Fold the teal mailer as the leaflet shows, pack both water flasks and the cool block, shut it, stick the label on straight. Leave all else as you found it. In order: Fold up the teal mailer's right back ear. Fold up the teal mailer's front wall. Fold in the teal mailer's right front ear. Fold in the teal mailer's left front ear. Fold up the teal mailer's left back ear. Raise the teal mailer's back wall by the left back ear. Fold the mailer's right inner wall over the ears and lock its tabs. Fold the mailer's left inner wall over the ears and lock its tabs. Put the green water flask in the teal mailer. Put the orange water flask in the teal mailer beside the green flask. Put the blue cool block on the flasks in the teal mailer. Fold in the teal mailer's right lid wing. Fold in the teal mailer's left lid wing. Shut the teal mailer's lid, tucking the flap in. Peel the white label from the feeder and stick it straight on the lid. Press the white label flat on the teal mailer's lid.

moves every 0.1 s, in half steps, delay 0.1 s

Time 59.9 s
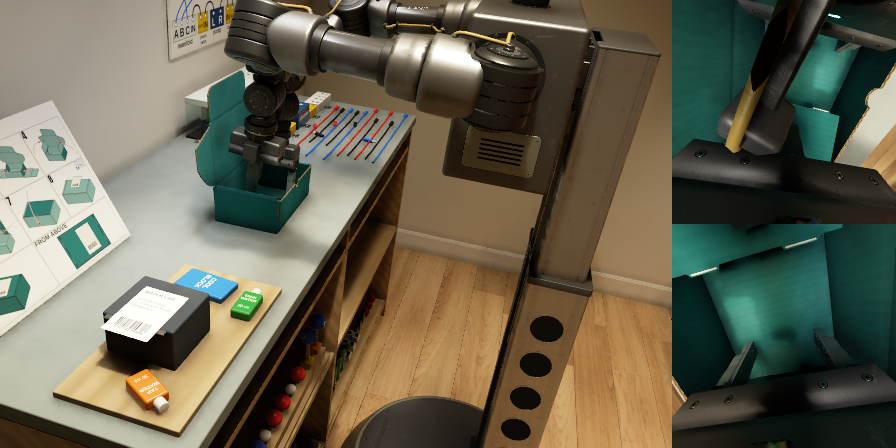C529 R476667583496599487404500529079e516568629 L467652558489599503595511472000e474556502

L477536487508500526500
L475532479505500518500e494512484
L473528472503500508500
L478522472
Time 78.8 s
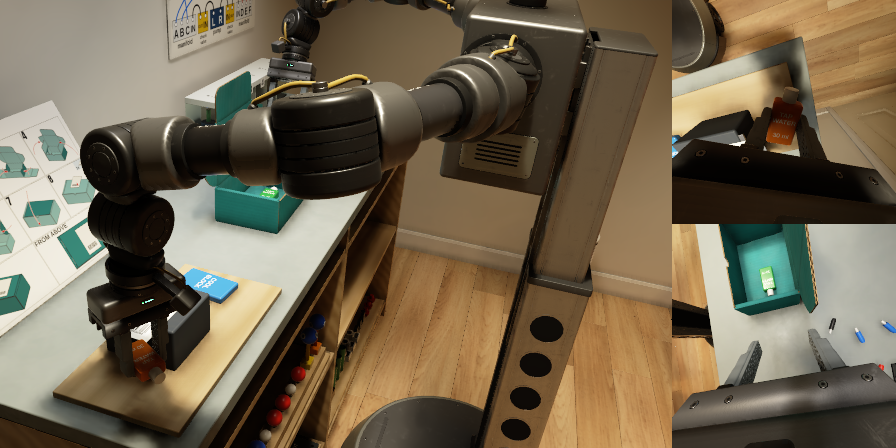C529 R480628621488589455404501528066e548550666 L447647408500600499426500432035e501557391

L506454543500478500500
L511462570500464500500
L514486586500456500500e481488517
L514500595500452500500e472480527
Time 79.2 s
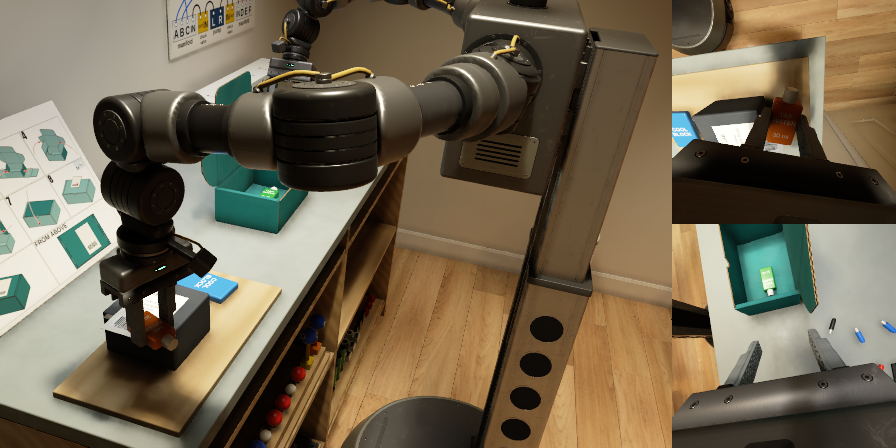C529 R480628621488589455404501528066e548550666 L449640419500600499441499419035e500555392

L514500597501450498500e463482536
L514500595501450498500e462490537
L514502595502450501500e464494538
L515500598502450501500e459492549
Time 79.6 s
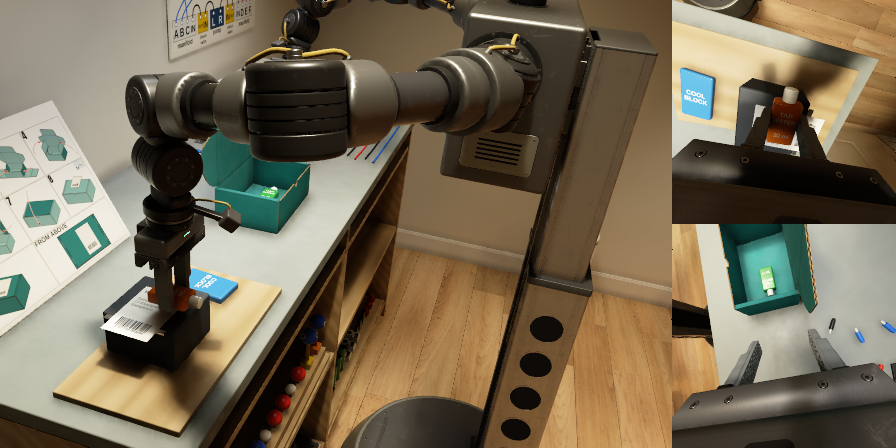C529 R480628621488589455404501528066e548549666 L451641439500600499473499404035e493552399

L513498604502450501500e455482558
L514498606500450500500e451482570
L514500606501450498500
L513498608501448498500
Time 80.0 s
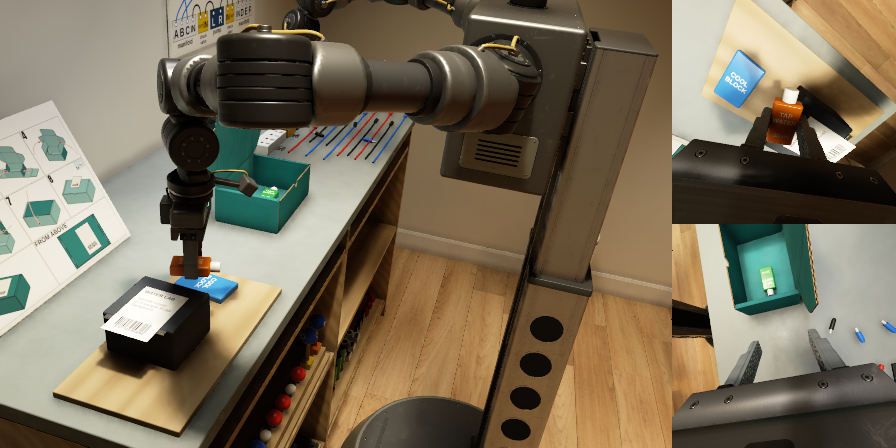C529 R480629621488589455404501528066e548550666 L454641461500600499510499400035e484549411

L512498605500450500500
L513498608500450500500e459488587
L515498609502450501500e464480594
L515498609502450501500e470486596
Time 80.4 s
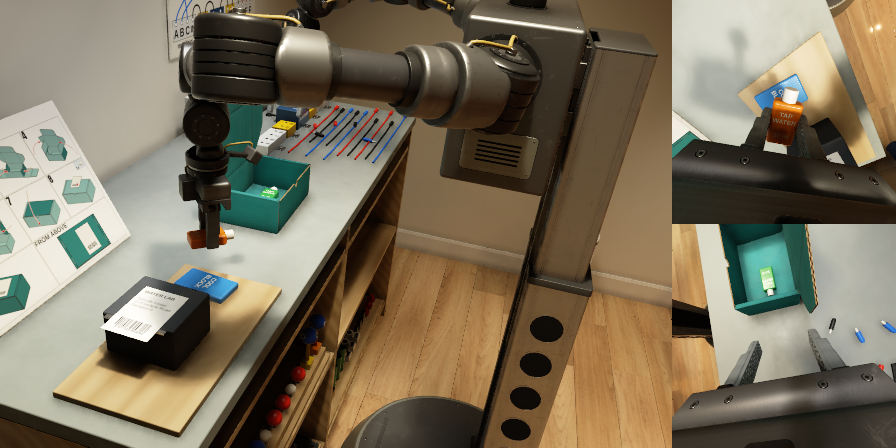C529 R480628620488589455404501528066e548550666 L457640484500600500545499411035e474548428

L513500608500450500500
L511498607500450500500
L514498606500450500500
L514498606502450501500e491492602
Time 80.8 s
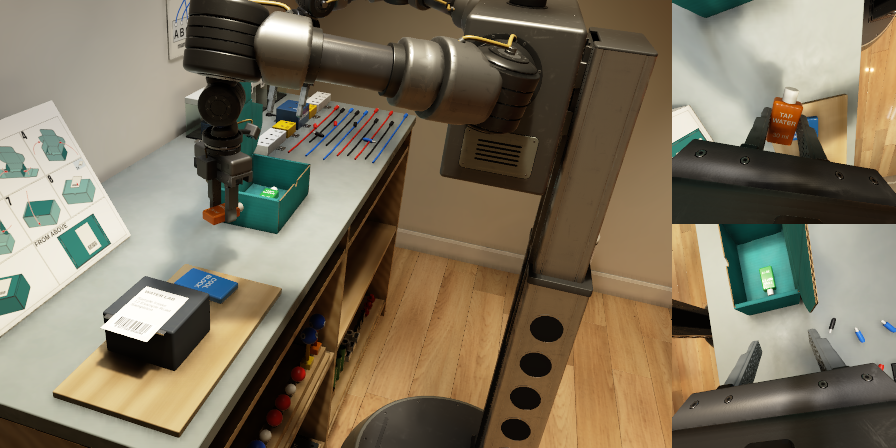C529 R480628621488589455404501528066e548550666 L459640507500600499574499433035e468547449

L514500606502450501500e498488603
L514498606500450500500e502500603
L517500608500456500500e507514603
L520502607502472501500e513510599
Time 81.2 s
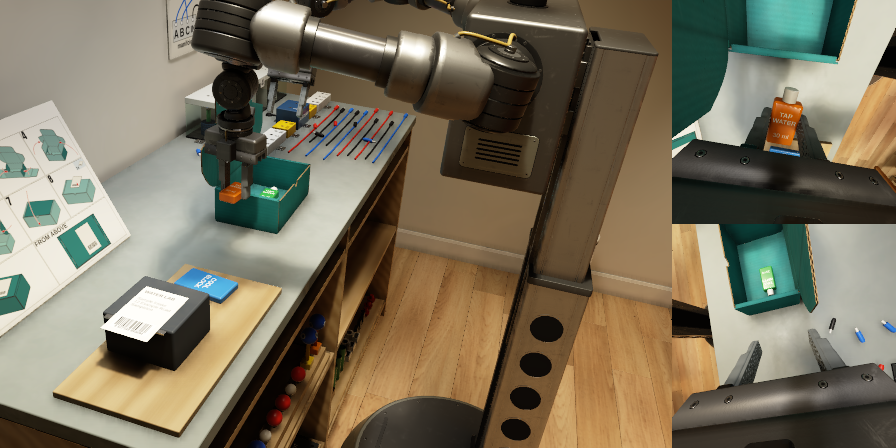C529 R480628621488589455404501528066e548550666 L462640527500600500592499460035e467547471

L524506604
L527514601
L528526595
L519552567
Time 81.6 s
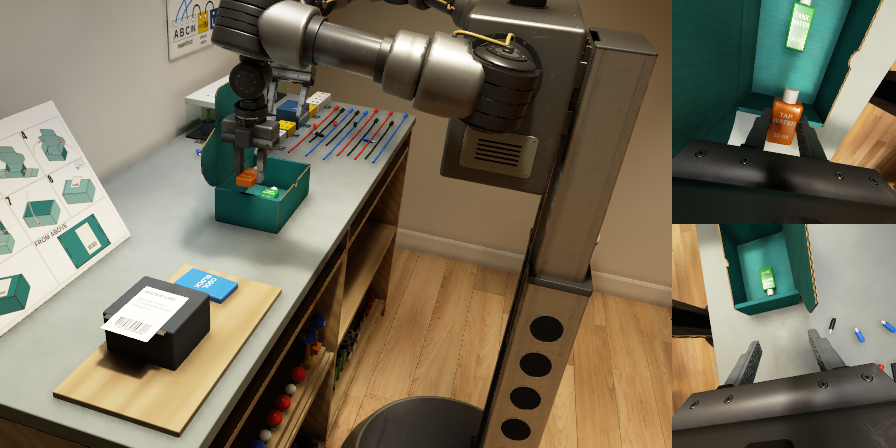C529 R480628621488589455404501528066e548550666 L467642552501600500596500472035e471550493

L508580535
L501594512
L498592499
L499568497e506540512
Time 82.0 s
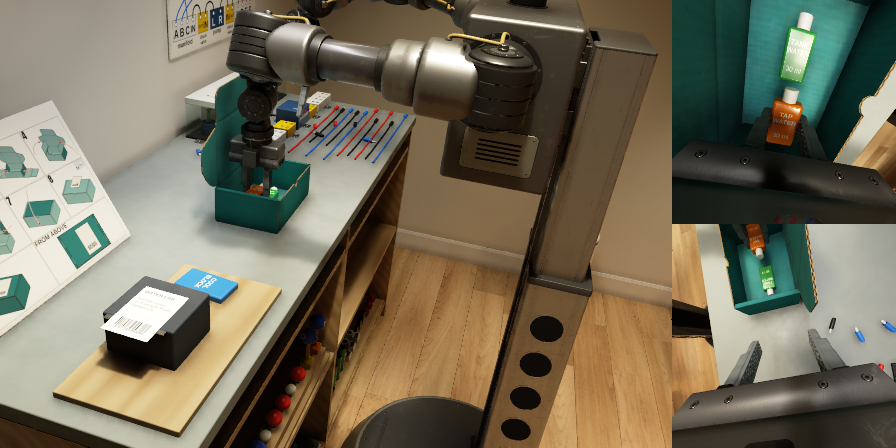C529 R480628621488589455404501528066e548550666 L469659559501600500596499472035e475561504

L499538497500500500510e505520504
L501514498
hold
hold
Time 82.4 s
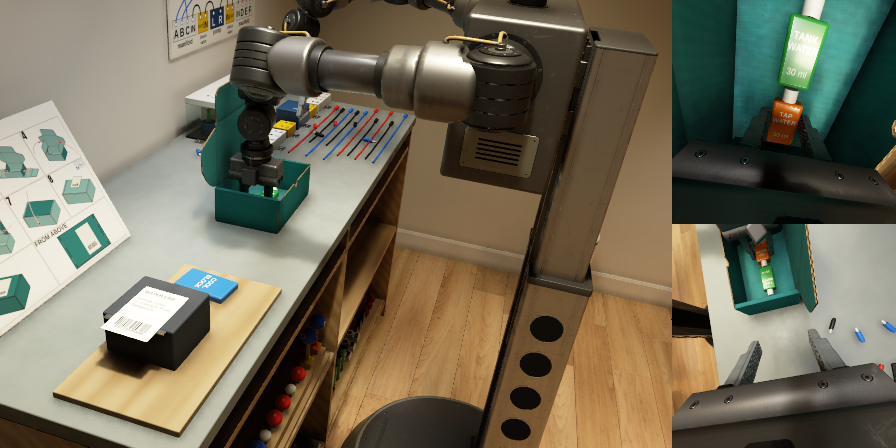C529 R480628621488589455404501528066e548550666 L469667559501600500596499472045e476568506

hold
hold
hold
L502454501
L500406500
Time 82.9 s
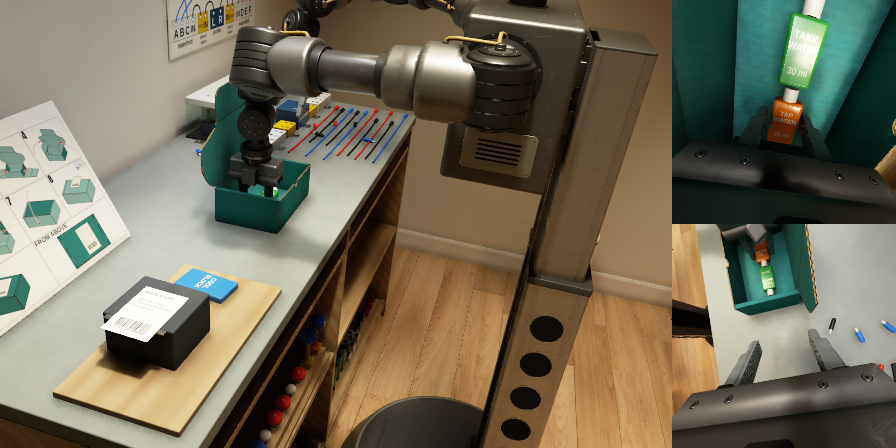C529 R480628621488589455404501528066e548550666 L469667559501600500596499472045e475568506

L498386495
L499394484500502500500
L491428449500518500500e484438446
L482466412500532500500
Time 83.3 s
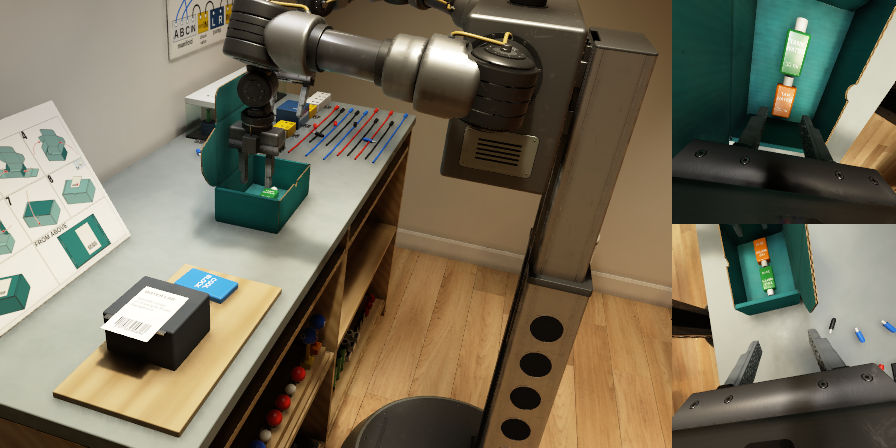C529 R480628621488589455404501528066e548550666 L469646558500600500596500471045e473554501

L477492390498538499500
L478500388498540499533
L481504387498540499500
L482504394500542500500e490486400
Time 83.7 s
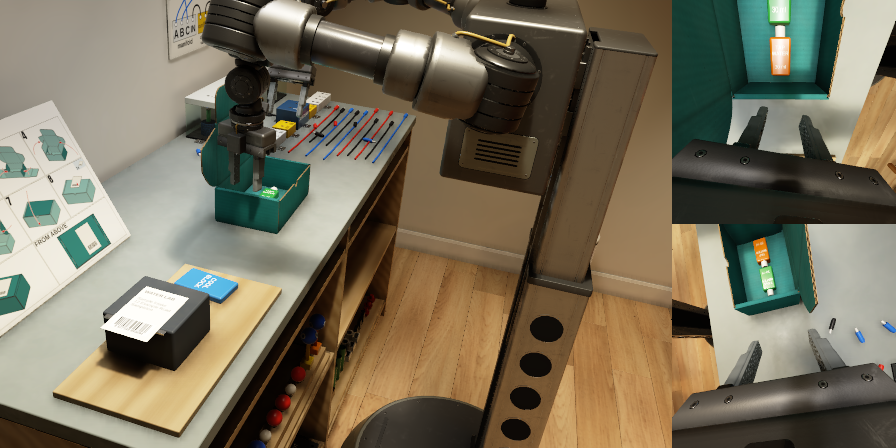C529 R480628621488589455404501528066e548550666 L465642537500600500585500447045e468547482

L485504411500546500500e497484419
L486504427498552499500
L487504434498554499500
L486506436500556500500
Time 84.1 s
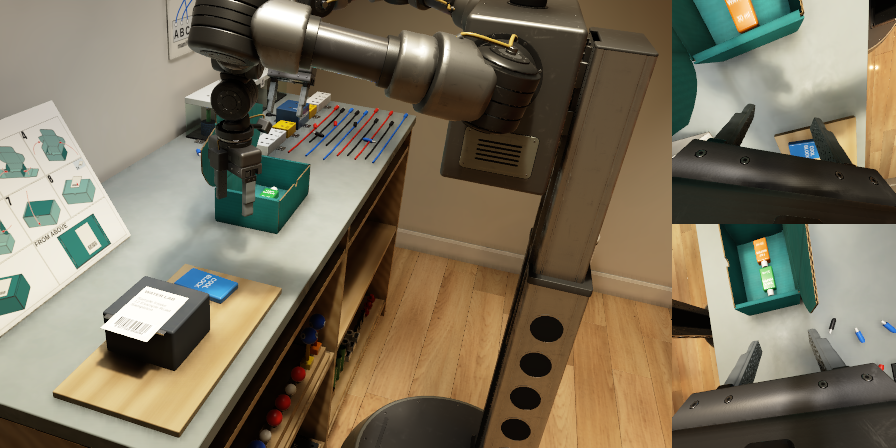C529 R480628621488589455404501528066e548550666 L462643518500600500563500422078e467545464

L488506437500556500500
L489506435500556500500
L488504432500556500500
L488504437500554500500e511490450
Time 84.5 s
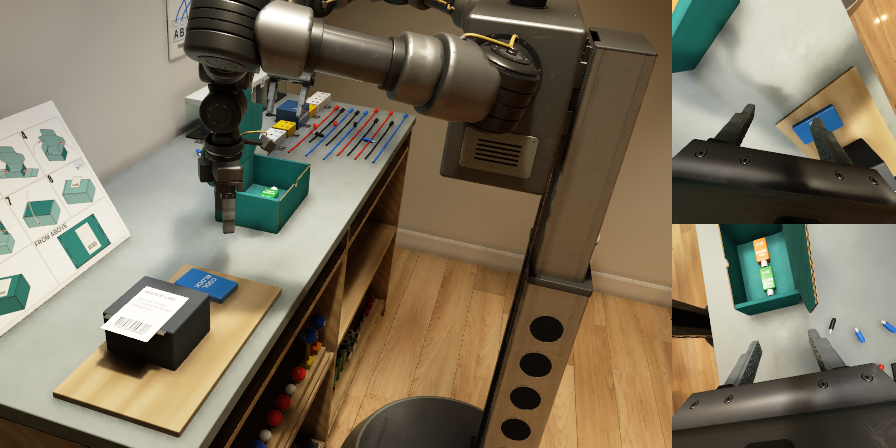C529 R480628621488589455404501528066e548550666 L459644504500600500526500403078e468544452

L488506437498556499500e511496450
L487506439498556499500e511508443
L489508444500556500500e511514448
L491516449500552500500
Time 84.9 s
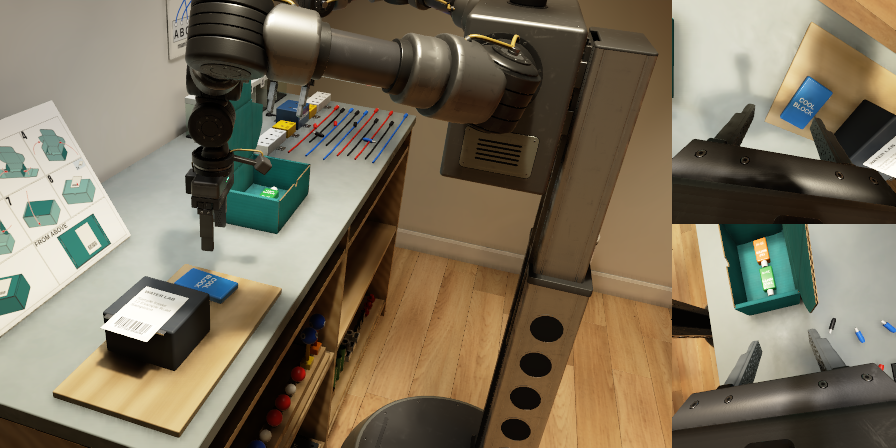C529 R480628621488589455404501528066e548550666 L457645492500600500490500401078e471544440

L493540459500536500500e505538467
L494560471500516500500e500558476
L497546483500506500500e500538487
hold
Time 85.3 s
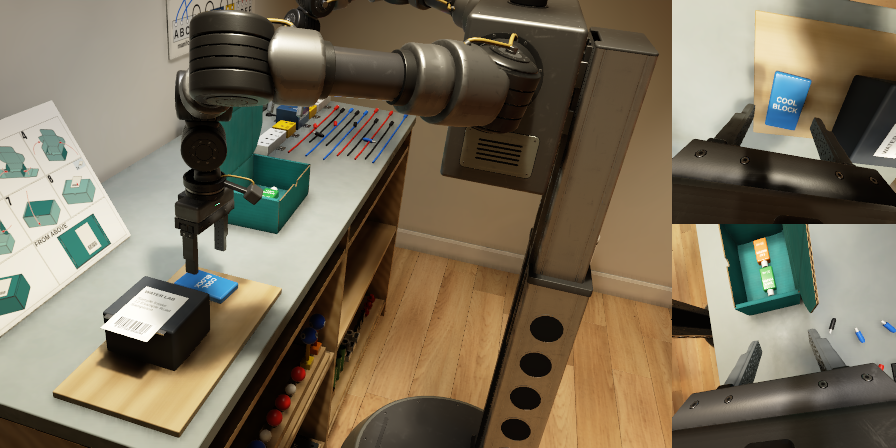C529 R480628621488589455404501528066e548550666 L455653481501600500459500409078e472551433

hold
hold
L502500501
hold
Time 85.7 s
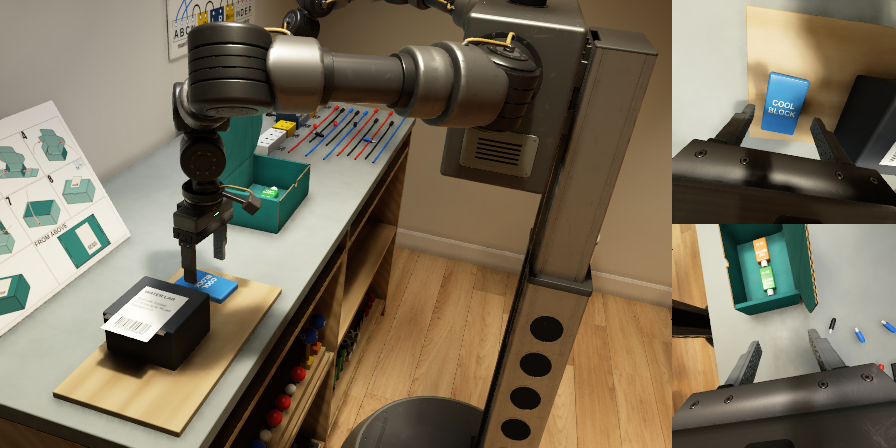C529 R480628621488589455404501528066e548549666 L455655481500600500458500409078e472553432

hold
hold
L499528502
L498554504499498502500
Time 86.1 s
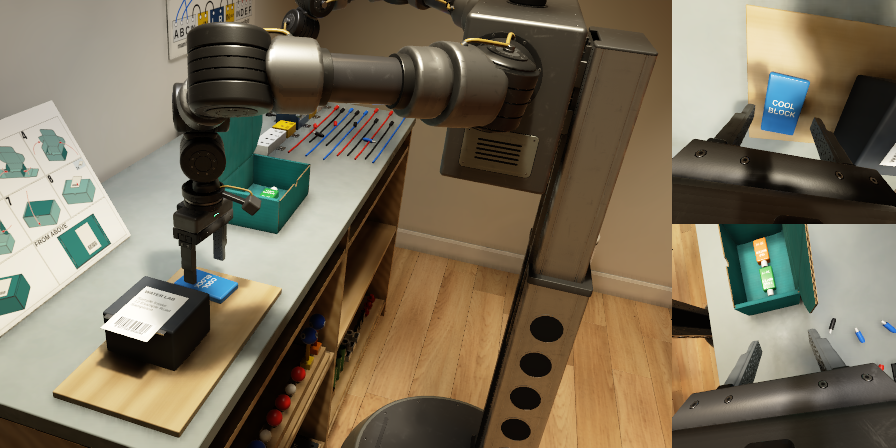C529 R480628621488589455404501528066e548549666 L455655481500600500458500409078e472553433

L496552503
L497528501
L500510500
hold
